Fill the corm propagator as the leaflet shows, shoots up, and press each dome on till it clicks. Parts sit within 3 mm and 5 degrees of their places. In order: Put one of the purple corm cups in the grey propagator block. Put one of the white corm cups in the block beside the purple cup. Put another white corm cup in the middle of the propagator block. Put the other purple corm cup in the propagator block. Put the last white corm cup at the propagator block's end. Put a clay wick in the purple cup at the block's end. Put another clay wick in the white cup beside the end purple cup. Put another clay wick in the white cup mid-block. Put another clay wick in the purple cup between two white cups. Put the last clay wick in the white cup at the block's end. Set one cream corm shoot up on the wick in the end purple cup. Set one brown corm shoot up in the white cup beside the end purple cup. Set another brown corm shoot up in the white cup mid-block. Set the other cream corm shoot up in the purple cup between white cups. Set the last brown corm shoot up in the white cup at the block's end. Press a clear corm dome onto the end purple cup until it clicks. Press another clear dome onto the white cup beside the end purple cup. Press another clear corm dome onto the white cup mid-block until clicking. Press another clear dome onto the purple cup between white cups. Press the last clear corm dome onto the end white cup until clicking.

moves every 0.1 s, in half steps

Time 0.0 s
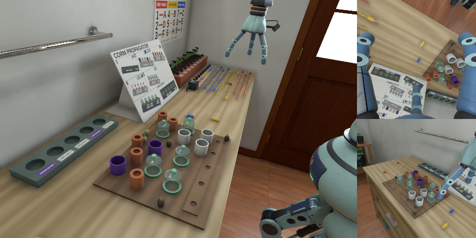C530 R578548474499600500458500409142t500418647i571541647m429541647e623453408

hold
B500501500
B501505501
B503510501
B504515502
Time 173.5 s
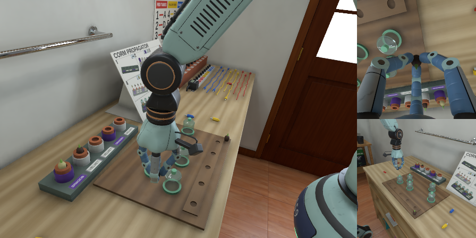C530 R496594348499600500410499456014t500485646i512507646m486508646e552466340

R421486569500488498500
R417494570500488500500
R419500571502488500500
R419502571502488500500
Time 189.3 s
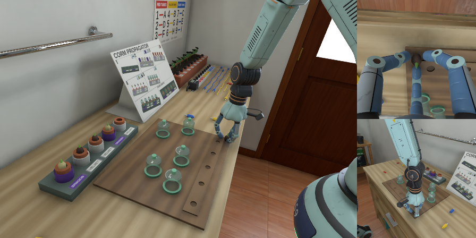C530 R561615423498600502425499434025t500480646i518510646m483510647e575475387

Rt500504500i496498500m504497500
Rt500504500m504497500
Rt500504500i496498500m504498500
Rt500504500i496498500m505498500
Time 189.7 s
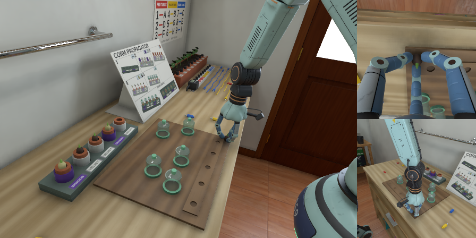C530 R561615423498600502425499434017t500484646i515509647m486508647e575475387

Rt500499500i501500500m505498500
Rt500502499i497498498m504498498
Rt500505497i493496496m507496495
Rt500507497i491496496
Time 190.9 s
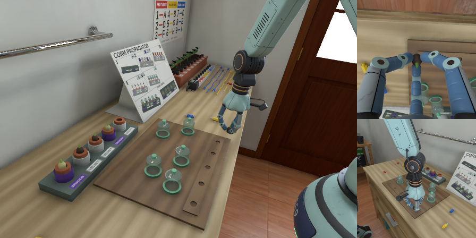C530 R561603423498600502425499434014t500485646i514508646m488506646e578468381

R480432499t500507497i491494495
R454448499i490494494m509495495
R427464501t500508497
R407480500
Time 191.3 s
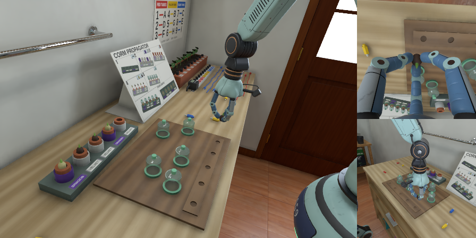C530 R550593423498600502425500434014t500485646i514508646m488506646e577463374

R397490499
R393496498
R393500498
R397500499
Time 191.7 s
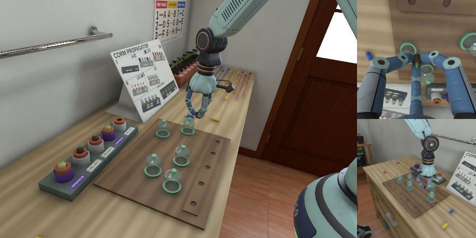C530 R527592423498600501425500434014t500485646i514508646m488506646e568468373

R395500498
R395500498
R395502498
R395502500
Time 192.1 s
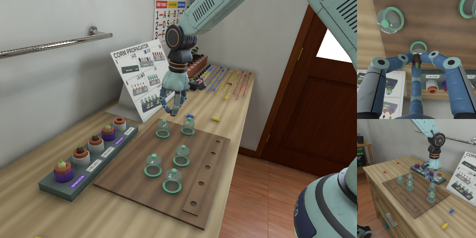C530 R504592423498600501425500434014t500485646i514508646m488506646e557477374

R395502500
R395500498
R395500498t500508496i491493495
R397502499
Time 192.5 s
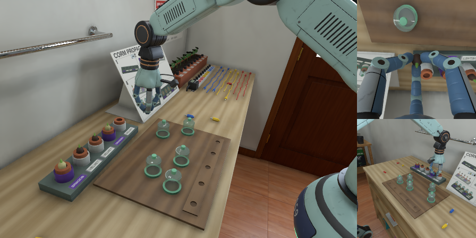C530 R481592423498600501425500434014t500485646i514508646m488506646e546490375

R397504499
R405506500
R417510500
R439514501
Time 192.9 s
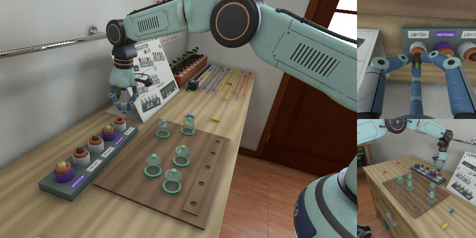C530 R462594422499600501425499434014t500485646i514508646m488506646e535511375

R465516501
R484514502
hold
R498502502
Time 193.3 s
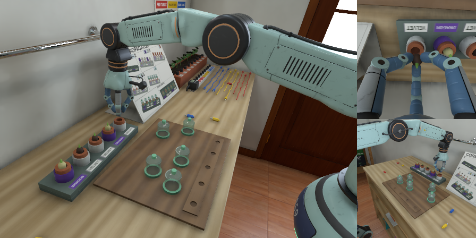C530 R459596422498600501425499434014t500485646i514508646m488506646e533521376

hold
hold
R500510502
R501520504
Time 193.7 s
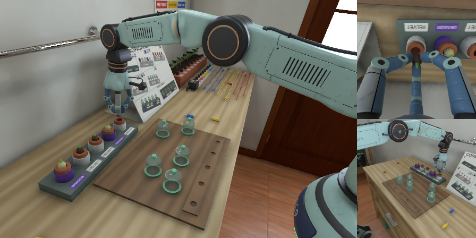C530 R459597423498600501425499434014t500485646i514508646m488506646e533521376

R501526504
R500524502
R500518500
R500512500
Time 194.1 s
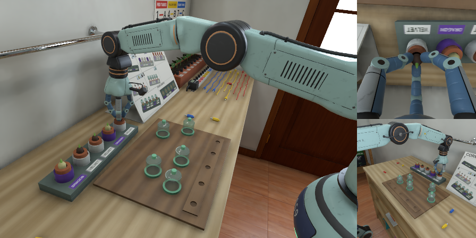C530 R459602423498600501425499434014t500485646i514508646m488506646e532524376

R500506500
hold
hold
Rt500506497i493494496m507497497
Rt500502499i498498499m502499499
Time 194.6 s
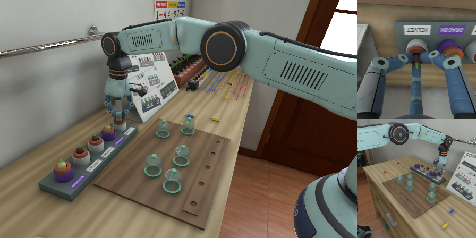C530 R459602423498600501425499434014t500485646i514508646m488507646e532525376

Rt500499500i501501500m499500500
Rt500497500i502502500m497501500
Rt500495500i504502500m496502500
Rt500482500i515509500m484510500
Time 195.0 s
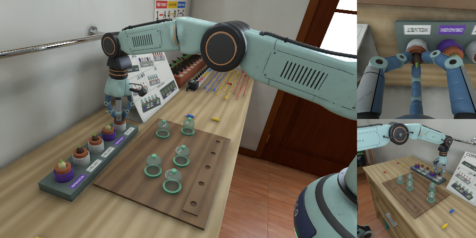C530 R459602423498600501425499434020t500482646i517510646m486508646e532525376

Rt500482500i515508500m483510500
Rt500487500
Ri505503500
hold
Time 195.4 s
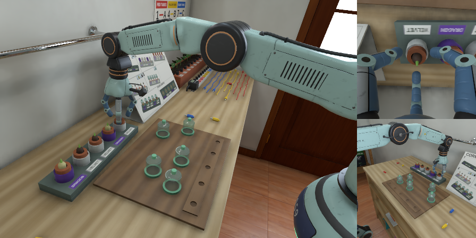C530 R459602423498600501425499434054t500464646i531517646m470517646e532525376

R500498500
R500482498
R503466494
R515456478
